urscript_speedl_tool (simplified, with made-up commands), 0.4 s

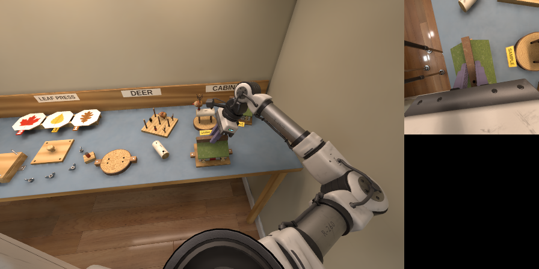R 42 495 449, -44 89 -5, -11 0 99, 18. Base. Camera 603, 0 73 69, 100 0 0

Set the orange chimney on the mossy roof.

speedl(in_tool([0.013, 0.000, -0.023, 0.00, 0.00, 0.00]), a=5)
rq_move(185)
set_base([0.000, 0.000, 0.000])
